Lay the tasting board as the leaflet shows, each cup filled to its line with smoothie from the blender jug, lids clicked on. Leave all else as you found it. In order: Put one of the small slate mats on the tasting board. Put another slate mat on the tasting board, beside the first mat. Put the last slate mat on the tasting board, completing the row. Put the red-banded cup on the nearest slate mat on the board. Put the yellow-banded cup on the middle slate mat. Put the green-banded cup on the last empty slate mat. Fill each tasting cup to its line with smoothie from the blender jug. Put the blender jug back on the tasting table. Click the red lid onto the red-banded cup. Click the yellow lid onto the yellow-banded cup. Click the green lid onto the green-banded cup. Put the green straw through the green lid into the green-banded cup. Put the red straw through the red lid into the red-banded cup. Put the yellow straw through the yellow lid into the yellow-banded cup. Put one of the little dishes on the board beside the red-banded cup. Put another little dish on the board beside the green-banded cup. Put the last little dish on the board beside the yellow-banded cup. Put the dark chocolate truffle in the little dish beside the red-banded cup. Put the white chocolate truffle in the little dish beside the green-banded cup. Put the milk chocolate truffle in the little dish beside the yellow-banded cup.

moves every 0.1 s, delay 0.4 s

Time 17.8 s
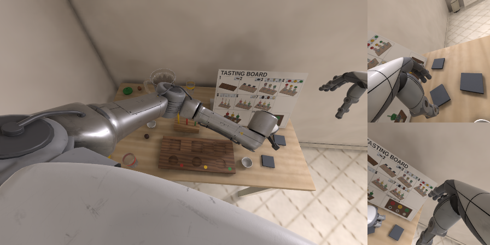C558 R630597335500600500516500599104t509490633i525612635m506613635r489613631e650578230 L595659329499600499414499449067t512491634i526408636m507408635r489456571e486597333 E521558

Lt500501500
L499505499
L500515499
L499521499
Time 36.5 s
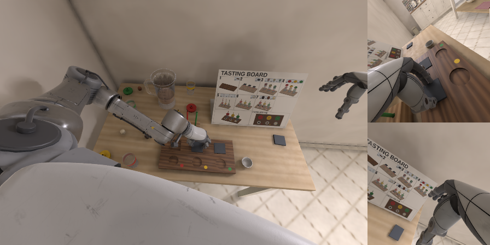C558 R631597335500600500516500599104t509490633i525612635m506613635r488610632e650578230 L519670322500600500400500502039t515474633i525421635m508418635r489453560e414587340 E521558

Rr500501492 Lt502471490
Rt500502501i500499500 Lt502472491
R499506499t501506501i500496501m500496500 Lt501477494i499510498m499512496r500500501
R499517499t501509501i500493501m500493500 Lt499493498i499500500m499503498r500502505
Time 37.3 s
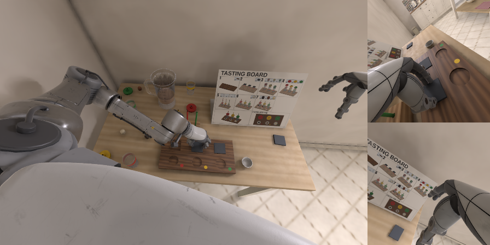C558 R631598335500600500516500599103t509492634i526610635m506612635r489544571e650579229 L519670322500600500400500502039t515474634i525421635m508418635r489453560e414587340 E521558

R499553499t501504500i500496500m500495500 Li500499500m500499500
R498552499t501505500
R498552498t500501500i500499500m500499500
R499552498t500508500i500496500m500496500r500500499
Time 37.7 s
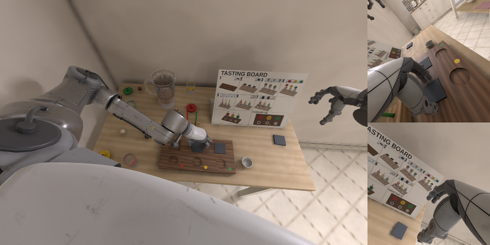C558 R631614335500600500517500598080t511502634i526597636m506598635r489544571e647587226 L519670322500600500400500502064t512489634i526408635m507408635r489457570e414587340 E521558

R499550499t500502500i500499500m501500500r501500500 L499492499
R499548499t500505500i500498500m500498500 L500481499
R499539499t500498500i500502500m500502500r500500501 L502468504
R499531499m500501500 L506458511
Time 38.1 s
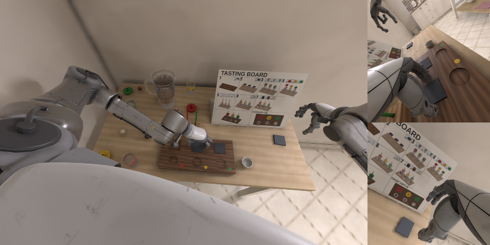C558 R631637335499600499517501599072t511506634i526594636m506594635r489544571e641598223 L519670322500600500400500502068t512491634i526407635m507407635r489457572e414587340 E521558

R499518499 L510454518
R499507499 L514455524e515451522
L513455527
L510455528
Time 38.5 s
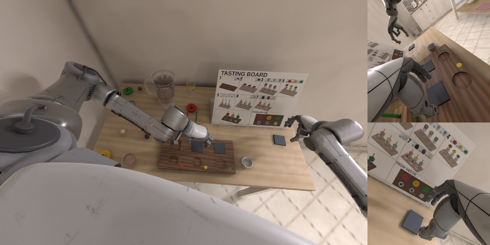C558 R632657335499600499517501599066t512510634i526592636m507592635r490544571e635607221 L519663323500600500400500502067t512491634i526407635m507407635r489457572e414582343 E521558

L502454527
R499498499 L493452525
L484452522
L477453519
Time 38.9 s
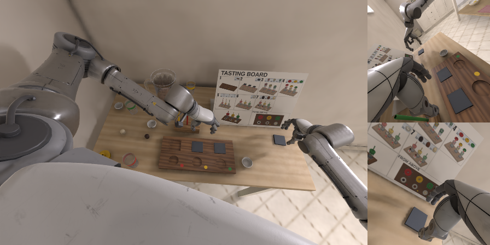C558 R631662334500600500517500598069t512508634i526594636m507593635r489544571e633609221 L524643333500600501400500502067t512491634i526407635m507407635r489457572e418563351 E521558

L473457516
L472461513
L475467510
L480474507e490467486
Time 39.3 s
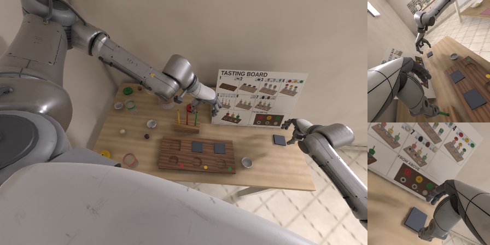C558 R631662334500600500517500598069t512508634i526594636m507593635r489544571e633609221 L522624344500600500400500502067t512491634i526407635m507407635r489457572e415540352 E521558

L487485503e495478491
L494494501
hold
hold
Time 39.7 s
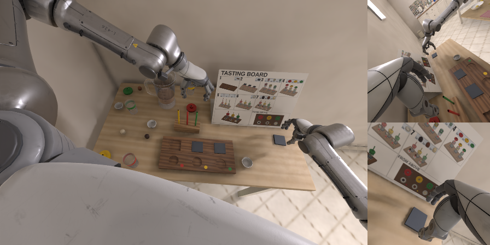C558 R632662334500600500517500598069t512508634i526594636m507593635r489544571e633609221 L512607350501600501400501502067t512491634i526407635m507407635r489457572e406521345 E521558

hold
hold
hold
L500500498
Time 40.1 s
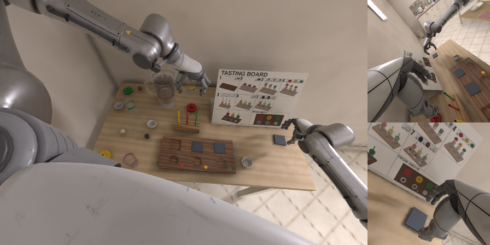C558 R631662335500600500517500598069t512508634i526594636m507593635r489544571e633609221 L508603351500600500400500502067t512491634i526407635m507407635r489457572e404515342 E521558

hold
hold
R499501499
R499509499
R499517499
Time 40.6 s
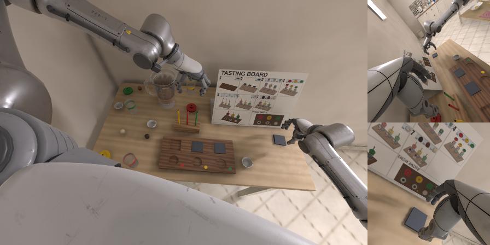C558 R632662335500600500517500598069t512508634i526594636m507593635r489544571e633609221 L508603351500600500400500502067t512491634i526407635m507407635r489457572e405515342 E521558

R500522499500501500500
R499523499
R499521499
R500516499
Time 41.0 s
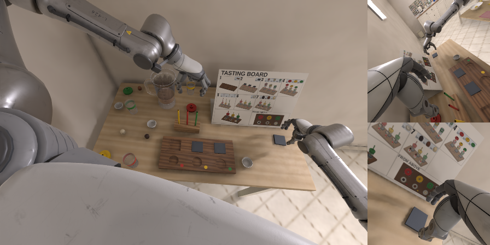C558 R631663334500600500517500598069t512508634i526594636m507593635r489544571e633610221 L509603351500600500400500502067t512491634i526407635m507407635r489457572e405515342 E521558

R499509499
hold
hold
hold
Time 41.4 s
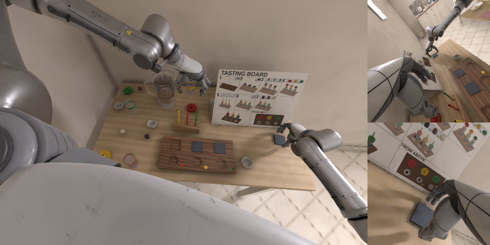C558 R631673334500600499518501598069t512508634i526594636m507593635r489544571e629614222 L509603351500600500400500502067t512491634i526407635m507407635r489457572e405515342 E521558

Rt500502500i500499500m500498500
Rt501505500i500496500m500495500
hold
Rt501504500i500496500m500495500
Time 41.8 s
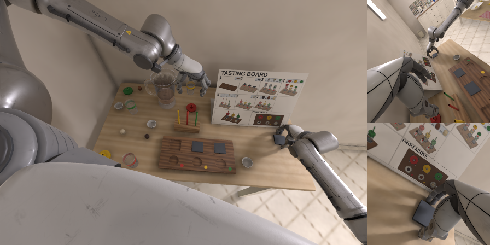C558 R631675335500600500518500598069t512508634i526594636m507594635r489544571e628615222 L509603351500600500400500502067t512491634i526407635m507407635r489457572e405515342 E521558

Rt501504500i500495500m500495500
Rt501504500i500495500m500495500
Rt501504500i500495500m500495500
Rt500499500i500495500m500501500
Ri500499500m501500500
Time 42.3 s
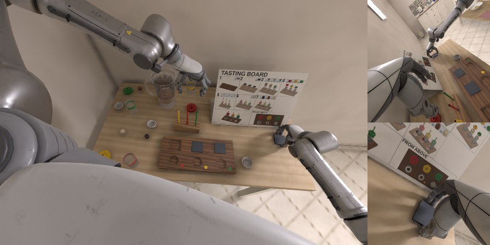C558 R631675335500600500518500598059t513514634i526589636m507589635r489544571e628615222 L509603351500600500400500502067t512491634i526407635m507407635r489457572e405515342 E521558

Rt501514498i499494499m500494499r500500499
Rt502528495i499487498m500487497r500500497
Rt503536491i498482497m499483496
Rt503534491m499483495r500500497
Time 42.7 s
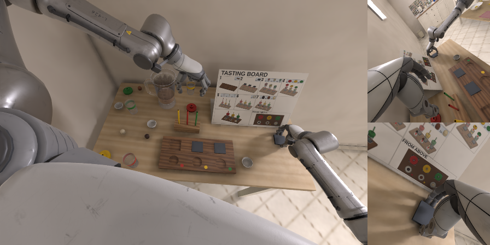C558 R631675335500600500518500598055t513514634i526585636m507586635r489544571e628615222 L509603351500600500400500502067t512491634i526407635m507407635r489457572e405515342 E521558

Rt503535490i498480496m499481495r500500497
Rt503530491r500500497
Rt503532490i499482496m499483495r500500497
Rt503532490r500501497
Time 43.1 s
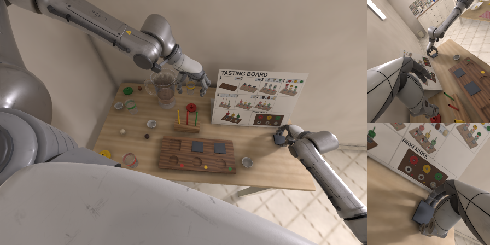C558 R631675335500600500518500598049t513519634i525584635m507584635r489544569e628615222 L509603351500600500400500502067t512491634i526407635m507407635r489457572e405515342 E521558

R500502498t503532490m499484496r500501497
R499491498t503532490r500501497
R497479498t503531490
R484470499500499500500t503531490r500501498
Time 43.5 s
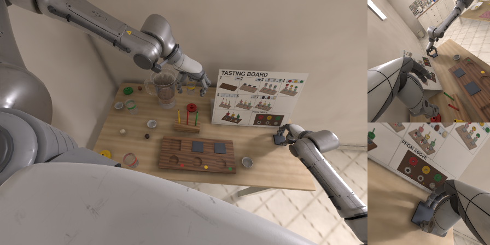C558 R632674335500600500518500598038t514524633i525577634m507580634r489544565e629614222 L509603351500600500400500502067t512491634i526407635m507407635r489457572e405515342 E521558

R467470497t503531490
R453478496500499500500t503531490r500501499
R446487496500499500500t503531490
R443494497t503531490
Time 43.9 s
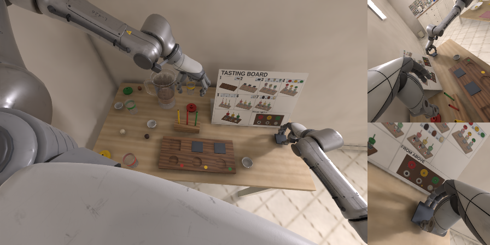C558 R630669334500600500518500598038t514525634i525577635m507580635r489545561e629613221 L509603351500600500400500502067t512491634i526407635m507407635r489457572e404515342 E521558

R442496496499498500500t503531490e480516510
R442497496t503531490e479516511
R443497496t503531490e477517513
R443497496500499500500t503531490
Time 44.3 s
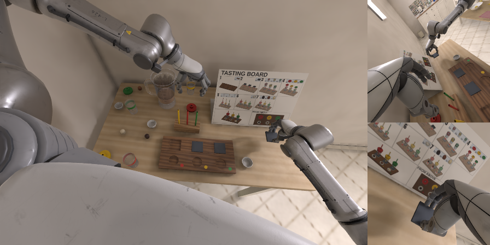C558 R611661333500600500517500599038t514525634i525577635m507580635r489546560e627616221 L509603351500600500400500502067t512491634i526407635m507407635r489457572e405515342 E521558

R443496496500498501500t503531490
R443496496500498501500t503531490
R444497496500498500500t503531490
R443497495500498500500t503531490
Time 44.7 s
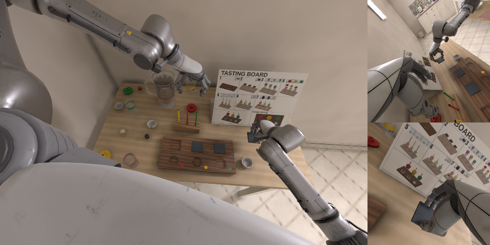C558 R587660331500600500515500599038t514525634i525577635m507580635r489546560e617624225 L509604351500600500400500502067t512491634i526407635m507407635r489457572e405515342 E521558

R443496495t503531490e467512518
R444496496500498500500t503531490
R444497496t503531490
R443497495499498501500t503531490
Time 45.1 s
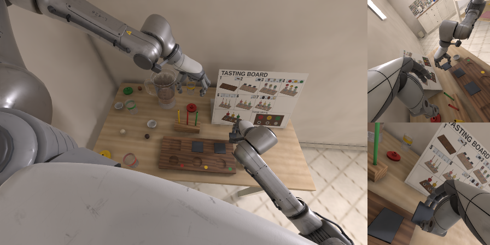C558 R563659330500600500513500599038t514525634i525577635m507580635r489546560e604631230 L509604351500600500400500502067t512491634i526407635m507407635r489457572e405515342 E521558

R443496495t503531490e463506518
R444496496500498500500t503531490
R445497496t503531490
R444498495t503531490
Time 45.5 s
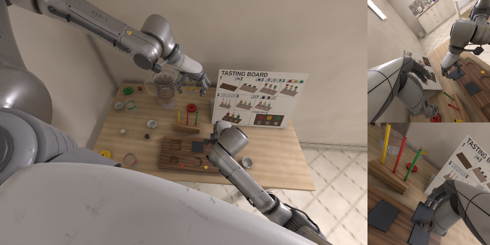C558 R539658328500600500511500599038t514525634i525577635m507580635r489546560e589637236 L509604351500600500400500502067t512491634i526407635m507407635r489457572e405515342 E521558

R444499495500499501500t503531490e461499513
R448504495500498501500t503531490e468497514
R454509496t503532490e482494520
R468515496t503532490e497493521
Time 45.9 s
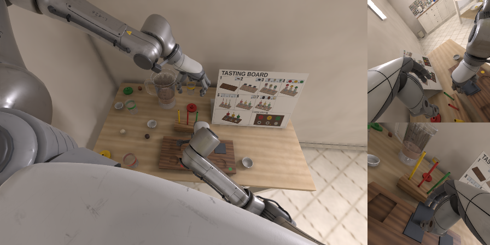C558 R515657326500600500509500600038t514524634i525577635m507581635r489546560e573639243 L509604351500600500400500502067t512491634i526407635m507407635r489457572e405515342 E521558

R483518497500499501500t503532490e506493517
R494513498t503532489e507496510
Rt503532489
Rt503532489
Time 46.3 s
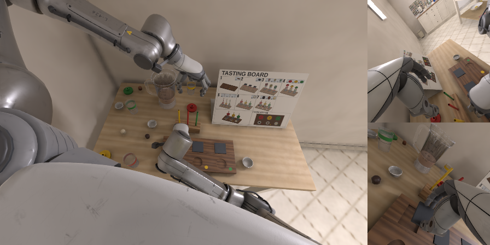C558 R494660325500600500507500600038t514524634i525577635m507581635r489546560e560638249 L509603351500600500400500502067t512491634i526407635m507407635r489457572e406515342 E521558

R501499499t503532489
R501500499501500499500t503532489
R502504499504502495500t503532489e502497508
R502507498508504492500t503532489e503494514
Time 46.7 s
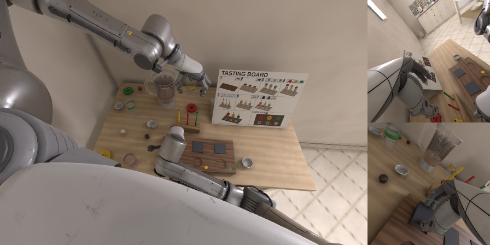C558 R491665324500600499506501600038t514524634i525577635m507581635r489546560e561636253 L509604351500600500400500502067t512491634i526407635m507407635r489457572e406515342 E521558

R501508498507503493500t503532489e502495511
R501506498503501496500t503532489
R500503498t503532489
R499501497500500500500t503532489
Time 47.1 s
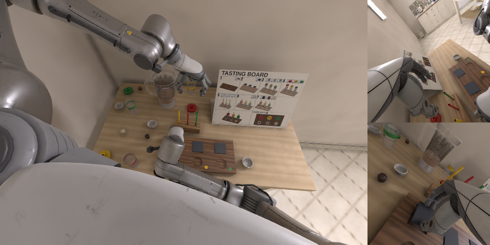C558 R491666325504600503508496600038t514524634i525577635m507581635r489546560e562636254 L509604351500600500400500502067t512491634i526407635m507407635r489457572e406515342 E521558

R498500496t503532489e499499503
R497499496t503532489e501497507
R497499496t503532489e502496509
R499499497499500501500t503532489e503496509
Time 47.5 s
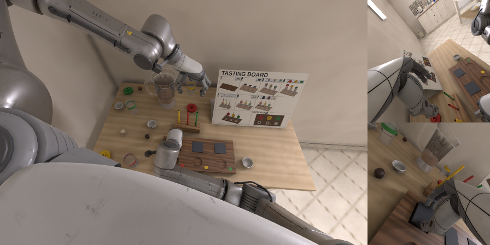C558 R491668325510599508510491599039t514524634i525578635m507581635r489546560e562635256 L509604351500600500400500502067t512491634i526407635m507407635r489457572e406515342 E521558

R500500499497500503500t503532489e504498505
R501501499496500506500t503532489
R502501500495500507500t503532489
R502501500495500506500t503531489
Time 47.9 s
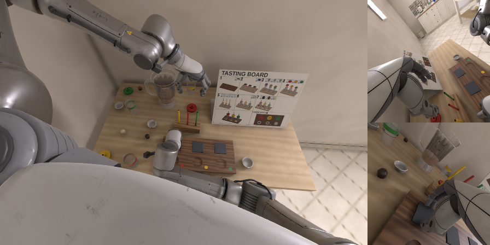C558 R490669324510599508510491599039t514524634i525578635m507581636r489546560e563634258 L509604351500600500400500502067t512491634i526407635m507407635r489457572e406515342 E521558

R502500500t503532489
R501500500499500502500t503531489
Rt503532489
R501499499t503532489
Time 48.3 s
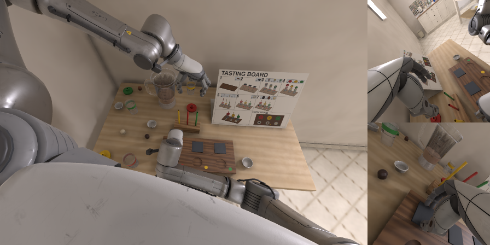C558 R490669324502600502510498599039t514524634i525578635m507581636r489546560e565634259 L509604351500600500400500502067t512491634i526407635m507407635r489457572e405515342 E521558

Rt503532489
Rt503532489
Rt503532489
Rt503532489
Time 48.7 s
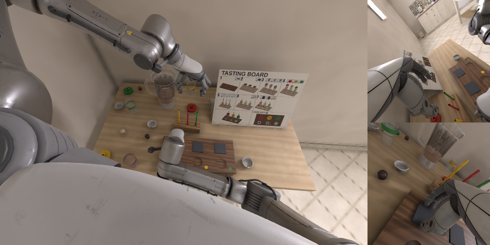C558 R491670324500600500510500599039t514524634i525578635m507581636r489546560e566634258 L509604351500600500400500502067t512491634i526407635m507407635r489457572e405515342 E521558

Rt503532489
R502499498t503532489
Rt503532489
Rt503532489
R501499499t503532489
Rt503532489
Rt502528491i499488497m500486495r500500501
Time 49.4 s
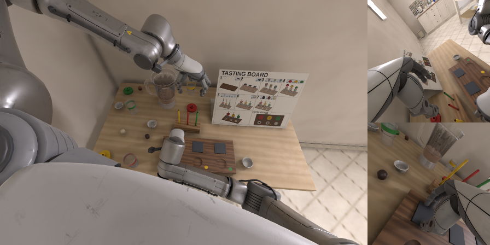C558 R491670324500600500510500599039t514524634i525578635m507581636r489546560e566634258 L509604351500600500400500502067t512491634i526407635m507407635r489457572e406515342 E521558

Rt500510498i499500500m500497498r500498505
Rt498489501i500513501m500510500r500497507
Rt497482500i500517500m500514500r500499506
Rt497479500i501515500m500514500r500499506
Rt498490500m500506500r500500505
Rt500497500i500502500
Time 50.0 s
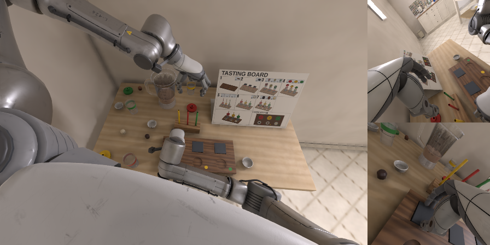C558 R491670324500600500510500599039t514525634i525579635m507582635r489545563e566634258 L509604351500600500400500502067t512491634i526407635m507407635r489457572e406515342 E521558

Rr500500501
R500493499
R500482499500499500500
R496474497500495500500e501494511
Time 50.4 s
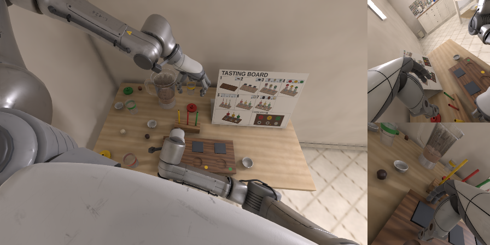C558 R491670324500600500510500599074t511505634i526596635m507596635r489544571e566634258 L509604351500600500400500502067t512491634i526407635m507407635r489457572e406515342 E521558

R489472494500488500500e503492515
R482476491500483500500e501492516
R478481489500482500500e499493515
R476486488500482500500
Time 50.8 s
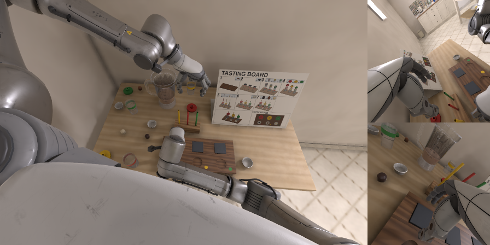C558 R491665324499600500509500600074t511506634i526596635m507596635r489544571e566634259 L509604351500600500400500502067t512491634i526407635m507407635r489457572e406515342 E521558

R475489487500482500500
R476491488500481500500
R477493488500481501500
R477493489500482501500e500488518
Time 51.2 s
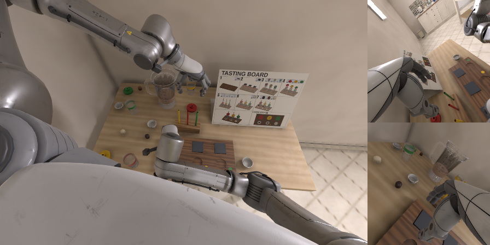C558 R483656320500600500485500599074t511506634i525596635m507596635r489544571e566631264 L509604351500600500400500502067t512491634i526407635m507407635r489457572e406515342 E521558

R477493488500482501500e502482527
R477493489499482501500e503477532
R477494489499482501500e501474533
R477493489500482501500e499471533
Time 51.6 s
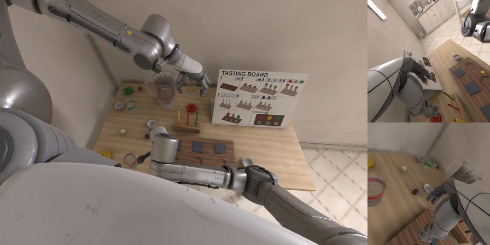C558 R473653316500600500459500591074t511506634i525596635m507596635r489544571e565628270 L509604351500600500400500502067t512491634i526407635m507407635r489457572e406515342 E521558

R477493488500481501500e497470533
R476493488499481501500e493468531
R475493488499482501500e490466530
R474492487500482501500e486462530
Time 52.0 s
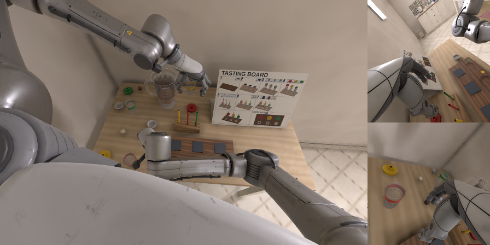C558 R462651311500600500436500577074t511506634i525596635m507596635r489544571e565619281 L509604351500600500400500502067t512491634i526407635m507407635r489457572e406515342 E521558

R474492487500482501500e483461529
R474492488499483500500e481469521
R476493489499486500500e481480511
R483494491499490501500
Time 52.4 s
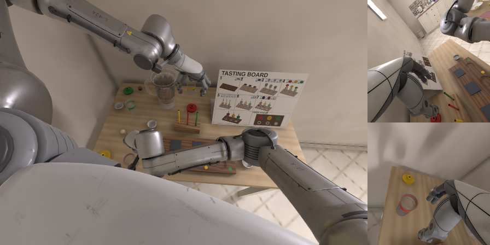C558 R452648306500600500418500557074t511506634i525596635m507596635r489544571e562606295 L509604351500600500400500502067t512491634i526407635m507407635r489457572e406515342 E521558

R493496495
R499498498500499501500
R501499499
hold
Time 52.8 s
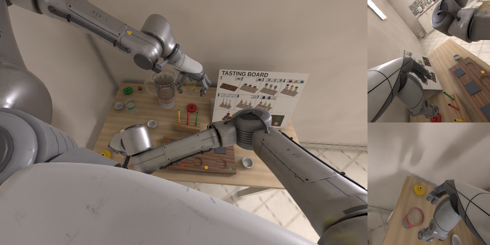C558 R441645302501600500407501537074t511506634i525596635m507596635r489544571e553593303 L509604351500600500400500502067t512491634i526407635m507407635r489457572e406515342 E521558

R501505499
R501515499
R501523499
R501525499
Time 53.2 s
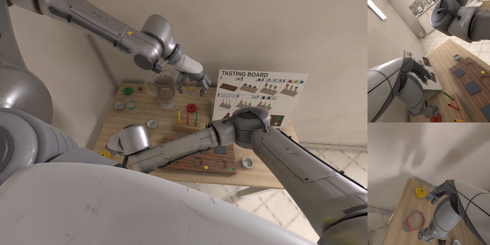C558 R440645301500600500406500535074t511506634i525596635m507596635r489544571e552592304 L509604351500600500400500502067t512491634i526407635m507407635r489457572e406515342 E521558

R501523499
R501521499
R501515498
hold
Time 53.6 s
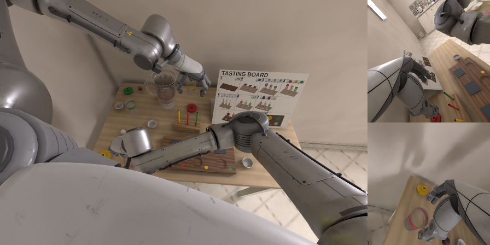C558 R440652301500600500406500535074t511506634i525596635m507596635r489544571e552595302 L509604351500600500400500502067t512491634i526407635m507407635r489457572e406515342 E521558

hold
R500499499
hold
Rt500503500i500496500m500496500
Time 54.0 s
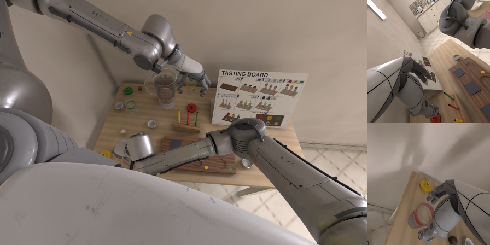C558 R440660301500600500406500535074t511506634i525596635m507596635r489544571e552600299 L509604351500600500400500502067t512491634i526407635m507407635r489457572e406515342 E521558

Rt501506500i500493500m500493500
Rt501509500i500490500m500491500
Rt502510500i500490500m500490500
Rt502510500i500495500m500495500
Rt500503500i500495500m500495500
Rt500499500i500498500m500499500
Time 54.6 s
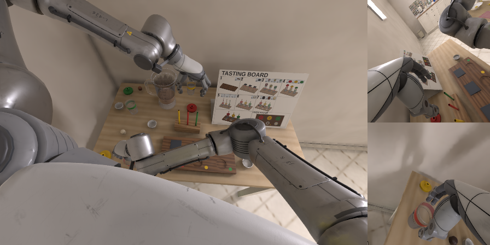C558 R440660301500600500406500535064t512510634i525590635m507590635r489544571e552600299 L509604351500600500400500502067t512491634i526407635m507407635r489457572e406515342 E521558

Rt500504499i500496499m500497499r500500498
Rt500510498i499496499m500496498r500500497
Rt501511499i499496500m500496499r500500497
R501493499t501512499i499493500m500495500r500500497
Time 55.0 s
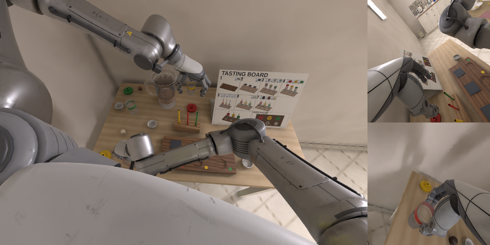C558 R440660301500600500406500535050t513517634i526583636m507583636r489544571e552600299 L509604351500600500400500502067t512491634i526407635m507407635r489457572e406515342 E521558

R502481499t500511499m500494499r500500497
R509472502t500511499i500492499r500500497e509483513
R522468508500501500500t500511499r500501497e521479516
R535472514t500512499r500501497e534480513
